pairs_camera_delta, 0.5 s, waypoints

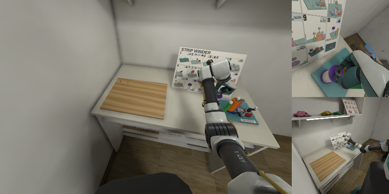R 449 -25 696, -1 69 72, 98 -13 14, 9, tips 16 30 124, 15 63 125, 7 44 71, -10 41 63, -21 39 57. Base. Head -8 43. Camera 598, 0 -69 -72

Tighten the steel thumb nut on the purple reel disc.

position x=+0 y=+0 z=+1 rotation rx=+0.0 ry=+22.1 rz=+22.8 grip=-9 thumb thumb_x=+5 thumb_y=+35 thumb_z=-16 index index_x=+6 index_y=-33 index_z=-16 middle middle_x=+0 middle_y=+0 middle_z=-6 ring ring_x=+0 ring_y=+0 ring_z=-5 little little_x=+0 little_y=+0 little_z=-3 | base forward=+0 left=+0 turn_left=+0.0
